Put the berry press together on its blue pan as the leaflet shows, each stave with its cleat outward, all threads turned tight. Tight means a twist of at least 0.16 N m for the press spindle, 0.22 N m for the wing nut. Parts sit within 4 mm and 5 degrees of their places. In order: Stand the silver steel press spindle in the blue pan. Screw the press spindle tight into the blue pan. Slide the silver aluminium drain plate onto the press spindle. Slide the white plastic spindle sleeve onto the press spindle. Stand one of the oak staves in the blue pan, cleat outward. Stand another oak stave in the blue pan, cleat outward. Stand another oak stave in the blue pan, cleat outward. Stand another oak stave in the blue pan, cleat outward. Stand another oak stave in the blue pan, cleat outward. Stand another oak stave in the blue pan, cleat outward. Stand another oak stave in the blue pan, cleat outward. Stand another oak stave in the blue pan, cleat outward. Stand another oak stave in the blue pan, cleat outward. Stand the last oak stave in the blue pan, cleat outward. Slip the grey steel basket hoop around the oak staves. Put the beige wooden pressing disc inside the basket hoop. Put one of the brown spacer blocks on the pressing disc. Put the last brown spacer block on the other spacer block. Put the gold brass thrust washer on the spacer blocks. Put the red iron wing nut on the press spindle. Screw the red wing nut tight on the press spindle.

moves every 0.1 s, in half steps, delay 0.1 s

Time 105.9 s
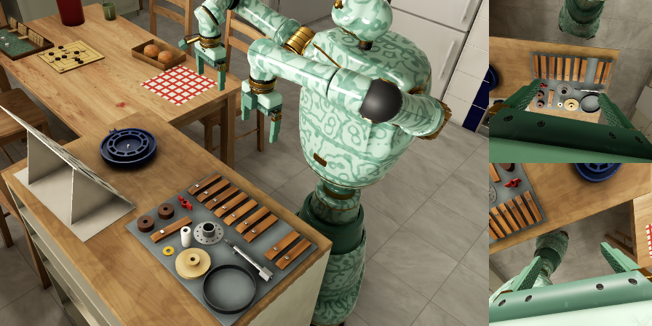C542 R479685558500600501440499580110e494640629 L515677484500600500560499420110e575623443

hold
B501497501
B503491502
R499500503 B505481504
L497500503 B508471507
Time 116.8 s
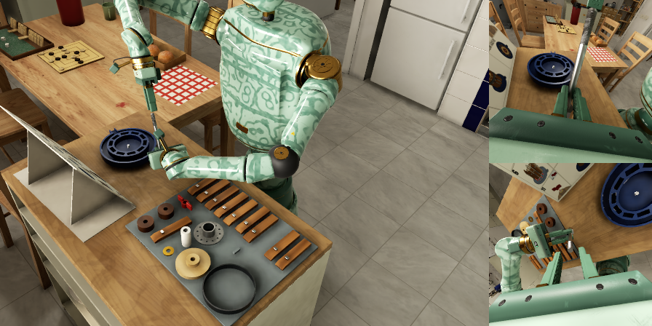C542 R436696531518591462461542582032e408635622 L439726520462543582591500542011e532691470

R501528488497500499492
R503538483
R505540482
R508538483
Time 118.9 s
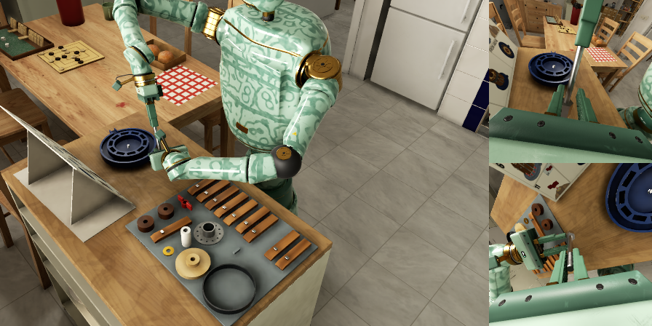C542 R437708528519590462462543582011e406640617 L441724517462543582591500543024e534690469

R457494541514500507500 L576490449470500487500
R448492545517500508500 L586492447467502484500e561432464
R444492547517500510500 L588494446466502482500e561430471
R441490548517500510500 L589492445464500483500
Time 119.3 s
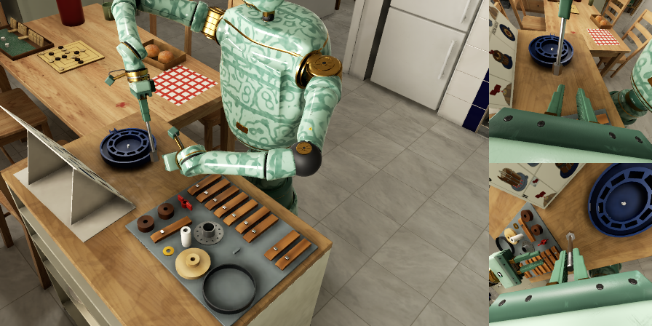C542 R428708536515594470460533585011e406640622 L456723506466560572590500543024e546679461

R442490548519500509500 L590492447464500483500
R442490548519502509500 L589492445464502483500
R442492546520502511500 L589492443465502481500
R445494544517500510500 L589492443465500481500
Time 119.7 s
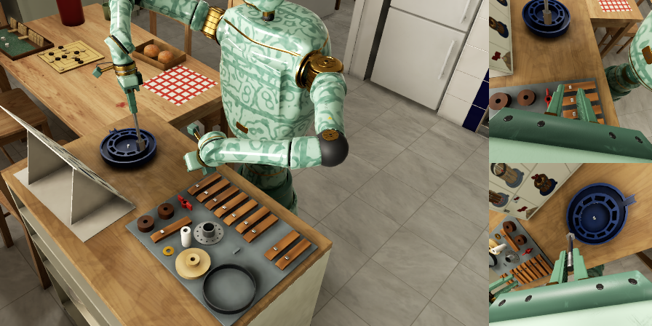C542 R416707545508598483459519589011e407638626 L474721495474580554590501543024e560667457

R455502537517500508500 L590490442463500481500
R469510529515500509500 L591490444464502483500
R483516516512500508500 L590490442464502483500
R494516505509500505500e495512489 L590490442465500481500
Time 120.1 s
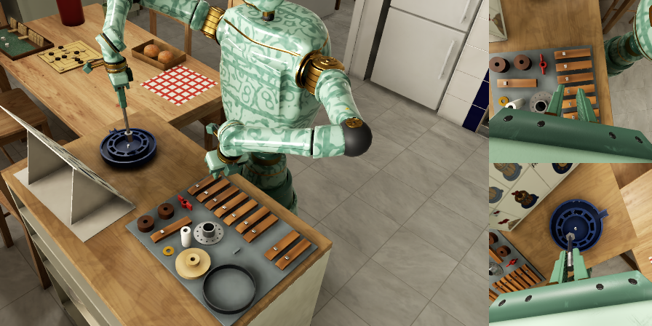C542 R406708553502600496458505591011e407637627 L492719483484593532590501543024e572659457

R499510503 L589488443465500481500
R501504502 L583488446466500482500
L568490457472500486500e539480513
L546492471482500488500
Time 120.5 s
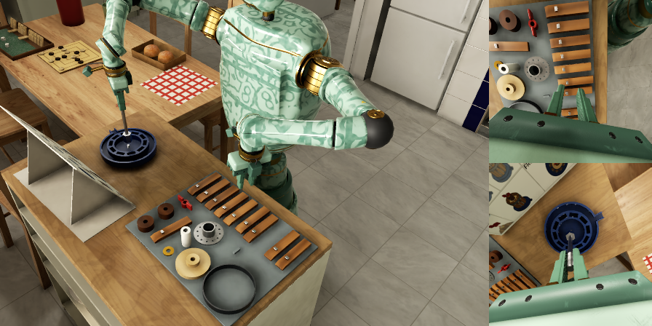C542 R405710554500600499458501591011e407639625 L510717471495599509590500543024e584654460

L526494484490500493500
hold
L502500499
hold
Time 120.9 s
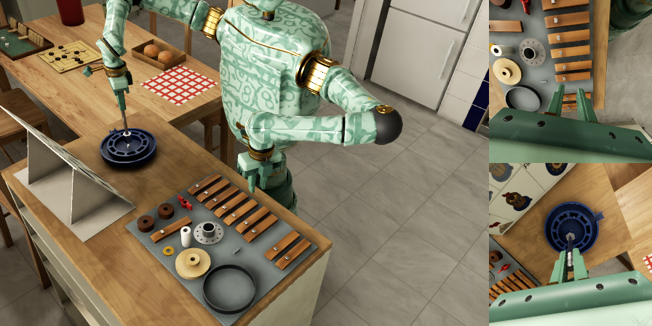C542 R405710554500600499458501591011e407639625 L516716468500600501590500543024e588652461

hold
R498502501
R496506502
R497508503502500499500
R499508503
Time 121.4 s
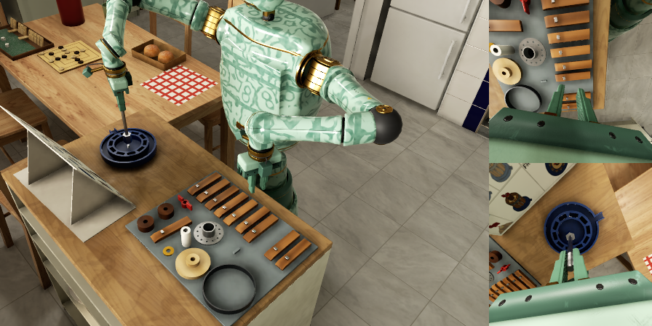C542 R405711554500600499458501591011e406639625 L516716467500600501590500543024e588652461

R498510501
R498510501
R501510502
R503508501
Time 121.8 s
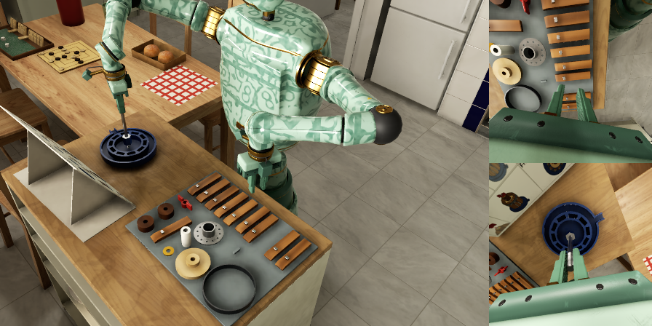C542 R404714554500600500458500591011e406640624 L516716467500600501590500543024e588652461

R503508501
R500508500
R501510502
R501510502
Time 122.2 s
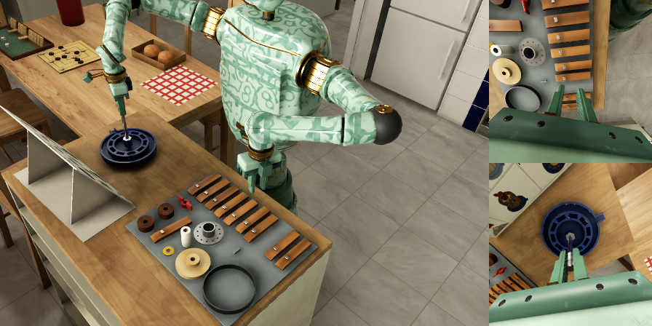C542 R404716554500600500458500591011e406641624 L516716467500600501590500543024e588652461

R501498502
hold
R500498500
hold
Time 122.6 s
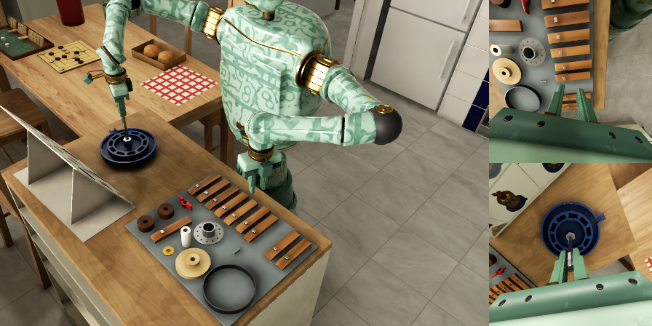C542 R405717554500600500458500591011e406642624 L516716467500600501590500543024e588652461

hold
hold
R500498500500506500500
R498498501500542500500
R499498503500582500500e502494499
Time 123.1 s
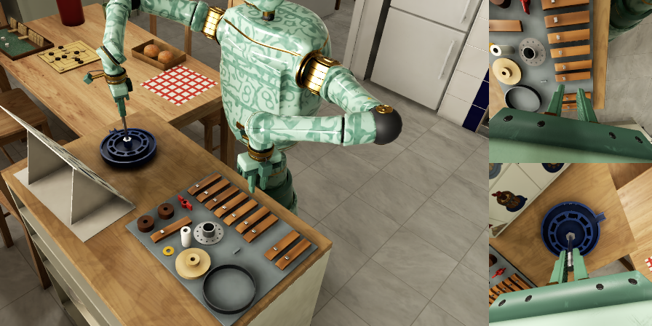C542 R405717554500600500459500591011e406642624 L516716467500600501590500543024e588652461

R499498503500604500500e502494499
R501498502500608500500e500500500
R501498502500610500500
R501498502500600500510
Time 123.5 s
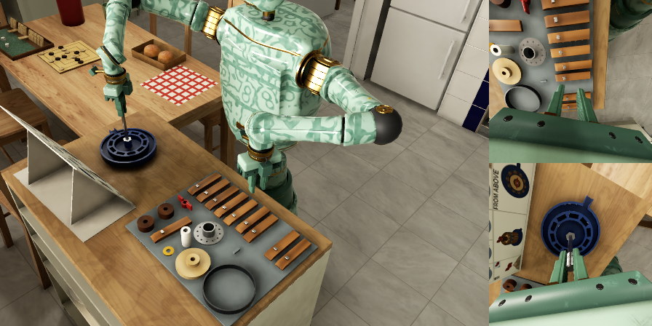C542 R405717554500600500515500599011e406641624 L516716467500600501590500543024e588652461

R501498502500564500508
R501498502500524500500
R501500502500504500500
R500500500
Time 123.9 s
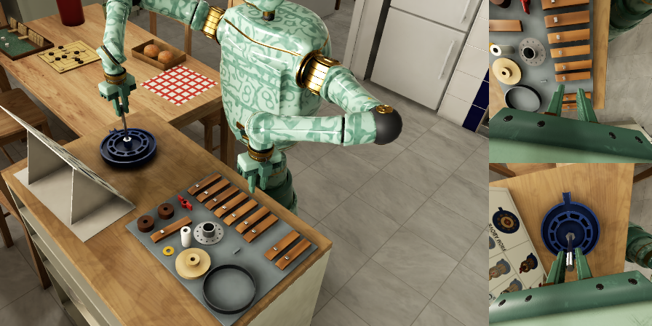C542 R405717554500600500567500574019e407638623 L516716467500600501590500543024e588652461

hold
hold
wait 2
R501498502500492500500
R503500501500454500500
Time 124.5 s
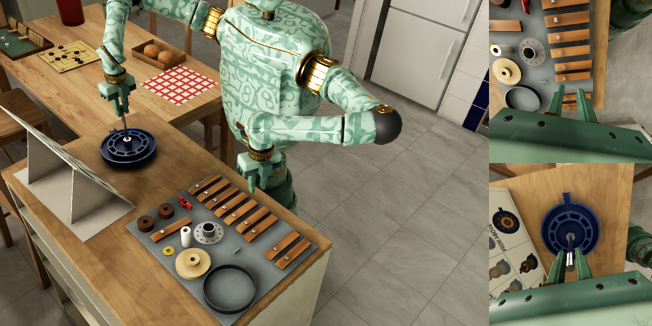C542 R404717554500600500566500575019e407638623 L516716467500600501590500543024e588652461

R502500499500412500500
R500500500500390500500
R498500501500384500500
R501500502501384502500
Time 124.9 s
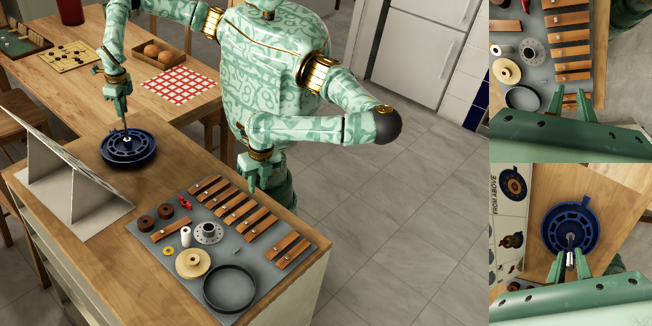C542 R405717554500600500521500598019e406642624 L516716467500600501590500543024e588652461

R501500502501386502500
R501498502500386500500
R500500500500384500500
R500500500500386500500
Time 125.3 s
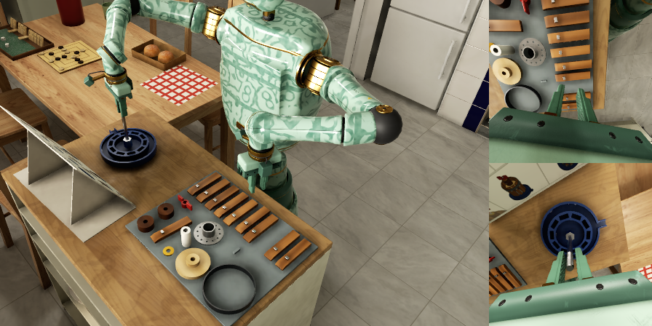C542 R405717554500600500433500575019e404648626 L516716467500600501590500543024e588652461

R501500502502386499500
R501500502502386499500
R501500502500386500500
R500500500500386500500
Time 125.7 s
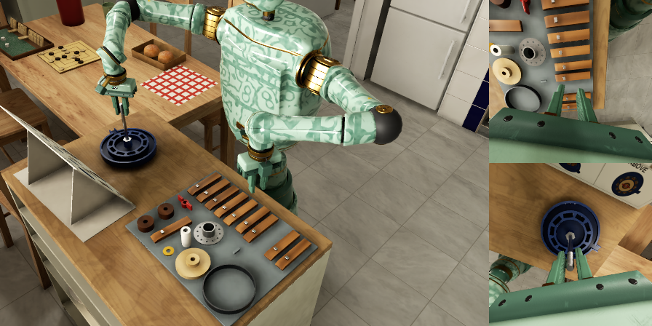C542 R405717554500600500400500501019e403653626 L516716467500600501590500543024e588652461

R502500499500386500500
R502500499500386500500
R501500502500386500500
R501498502500384500500e499516503
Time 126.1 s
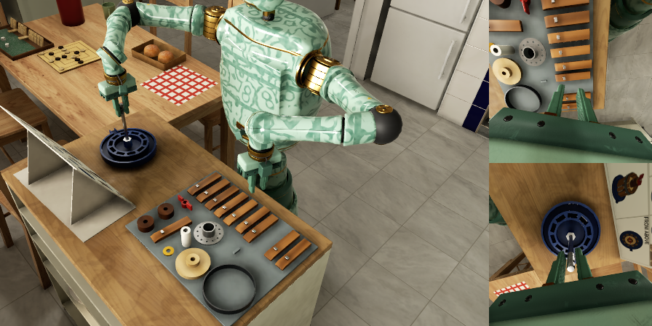C542 R405717554500600500431500427019e403658627 L516716467500600501590500543024e588652461

R501498502500384500500
R501500502500386500500
R500500500500384500500
R500500500500384500500
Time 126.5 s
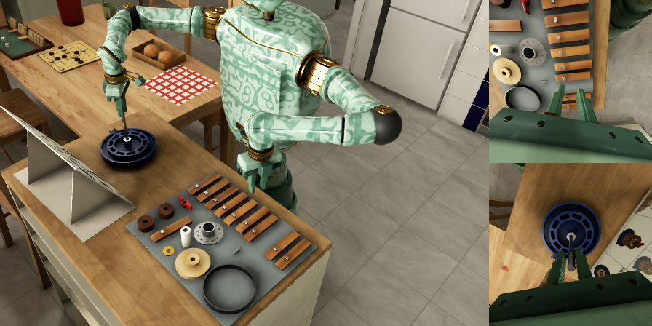C542 R405717554500600500508500400019e403662627 L516716467500600501590500543024e588652461

R500500500500394500500
R501500502500432500500
hold
R503498501500496500500
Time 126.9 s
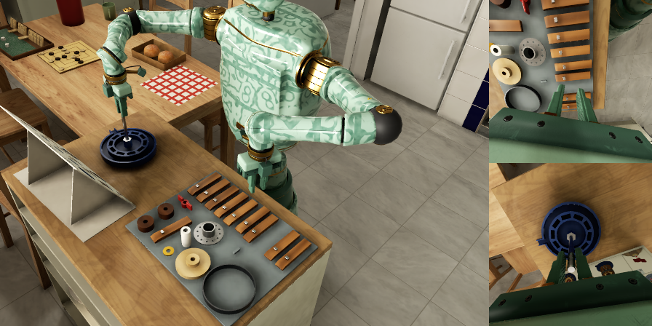C542 R404717554500600500564500423019e403666627 L516716467500600501590500543024e588652461

R500500500500500500481
R500500500
hold
hold
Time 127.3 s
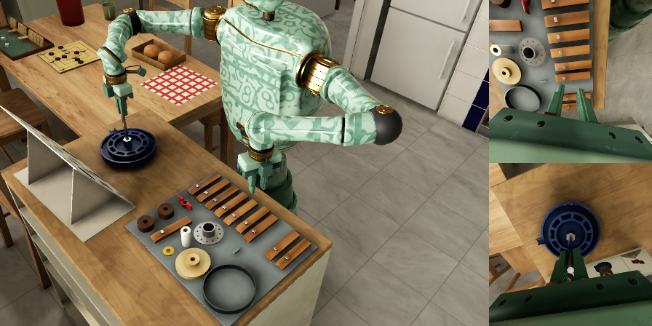C542 R405717554500600500564500424011e403666627 L516716467500600501590500543024e588652461

R498500501500508500500
R498500501500546500500
R499500503500586500500
R499500503501608502500
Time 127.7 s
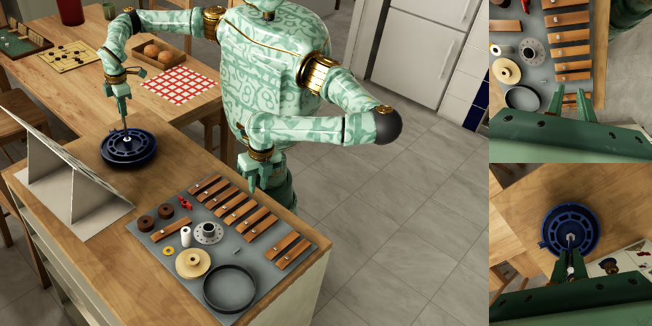C542 R405717554500600500547500412011e403666627 L516716467500600501590500543024e588652461

R499500503501614502500
R499500503501616502500
R499500503501614502500
R499500503501612502500e501474497
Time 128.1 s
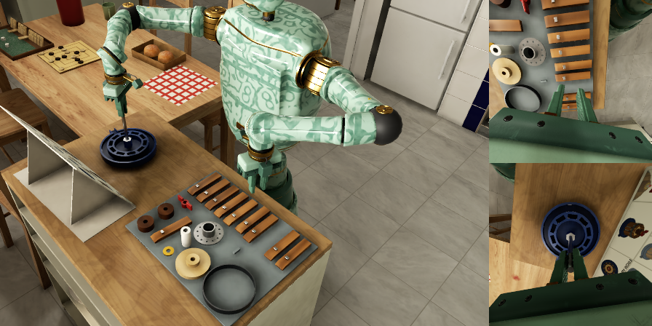C542 R405717554500600500469500405011e403662627 L516716467500600501590500543024e588652461

R499500503500614500500
R500500504500614500500
R500498504500614500500
R500498504500616500500
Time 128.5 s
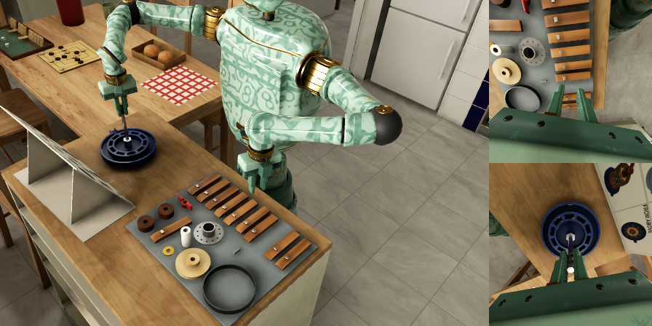C542 R405717554500600500415500448011e403657627 L516716467500600501590500543024e588652461

R500498504500614500500
R500498504502612499500
R500498504502614499500e502470495
R502498504502614499500
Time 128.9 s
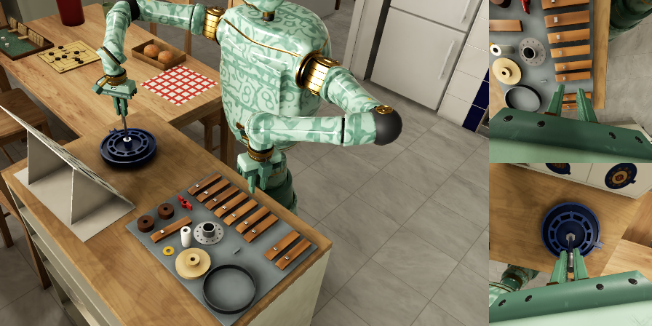C542 R404717554500600500407500536011e403653626 L516716467500600501590500543024e588652461

R502498504500614500500
R502498504500614500500
R502498504500614500500
R503498503500614500500
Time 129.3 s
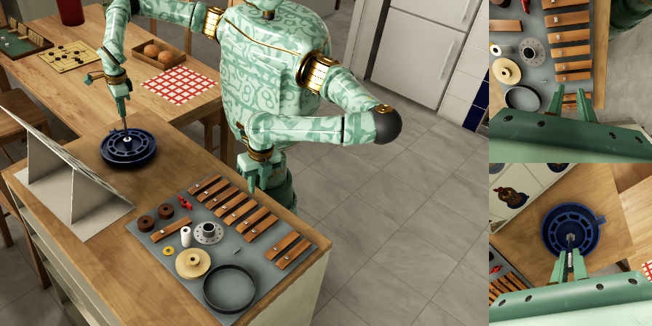C542 R404717554500600500462500593011e404647626 L516716467500600501590500543024e588652461

R503498503500606500500
R503498503500568500500
R503498501500526500500
hold
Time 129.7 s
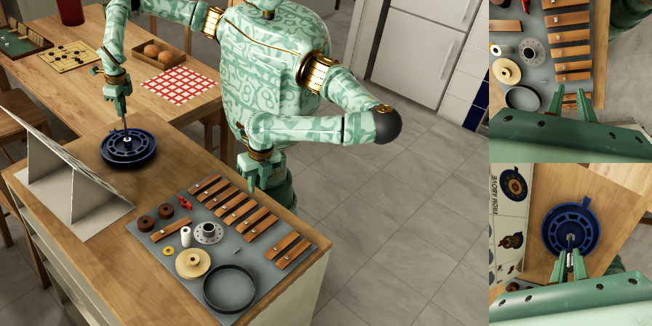C542 R404717554500600500521500598011e405643625 L516716467500600501590500543024e588652461

hold
hold
R503498501500500500510
R503498501500500500508
hold
